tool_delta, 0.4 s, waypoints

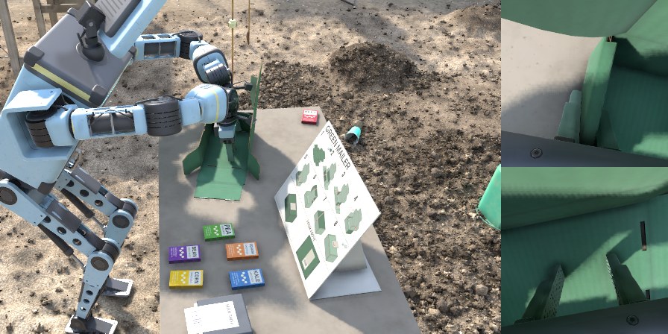R -48 1133 1675, 12 99 -1, -7 0 -100, 50. L -27 1125 1832, 35 94 -3, -10 0 -100, 10. Base. Camera 1948, 1 58 81, 100 -1 0

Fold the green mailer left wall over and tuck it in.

R496500513500498499501 L490499526500498500498 B500500500
